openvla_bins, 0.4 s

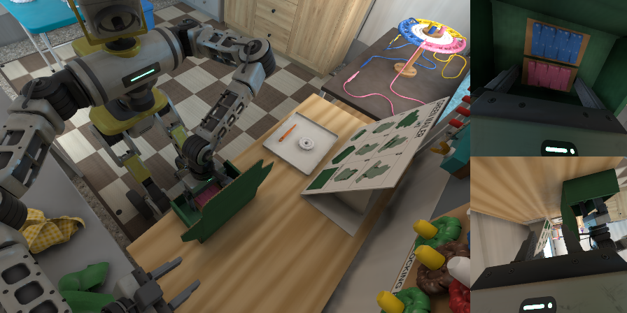R -105 245 484, 58 -15 80, -69 -61 39, 50. L -83 120 728, 4 65 75, -73 54 -43, 110. Base. Camera 687, 6 -57 -82

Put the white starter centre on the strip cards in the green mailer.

128 128 128 128 128 128 115 129 114 108 128 128 128 255 128 128 128
